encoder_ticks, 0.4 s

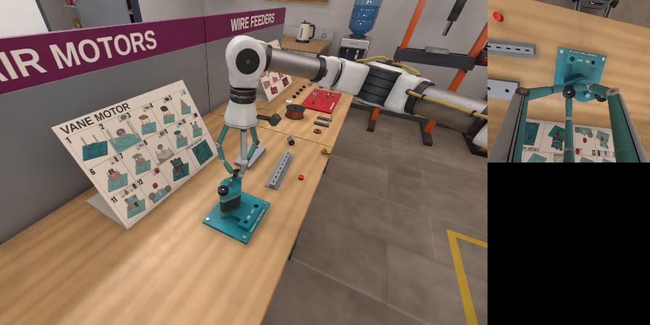R joints 92 42 -77 73 -92 99 146, 635 -217 974, 1 7 -100, 43 90 6, 23, tips 0 -17 199, 16 9 199, -16 10 199. Torso joints 312. Base. Camera 442 228 1377, 29 -74 -61, -92 -40 4
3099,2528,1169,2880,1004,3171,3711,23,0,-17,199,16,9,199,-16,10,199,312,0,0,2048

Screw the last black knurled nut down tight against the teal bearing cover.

3095,2527,1174,2880,1003,3171,3974,8,0,-10,198,9,6,197,-10,5,197,312,0,0,2048
